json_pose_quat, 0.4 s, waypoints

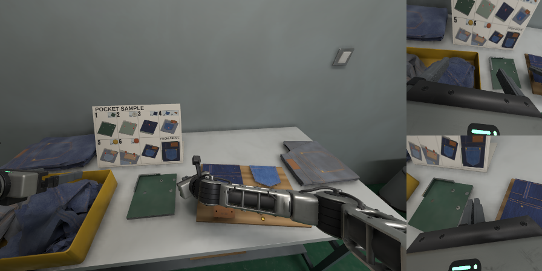R 534 -18 873, 75 30 -59, 37 -93 0, 3. L 491 342 1026, 76 -20 -61, -26 -97 0, 110. Base. Camera 127 -16 1361, 81 -15 -57, -18 -98 0
{"right": {"position": [0.534, -0.018, 0.873], "rotation": [0.086, -0.875, -0.169, -0.445], "gripper": 0.003}, "left": {"position": [0.491, 0.342, 1.026], "rotation": [0.057, 0.891, -0.117, 0.436], "gripper": 0.110}, "base": [0.000, 0.000, 0.000]}

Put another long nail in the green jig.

{"right": {"position": [0.539, 0.009, 0.871], "rotation": [0.101, -0.867, -0.192, -0.449], "gripper": 0.000}, "left": {"position": [0.491, 0.341, 1.026]}}
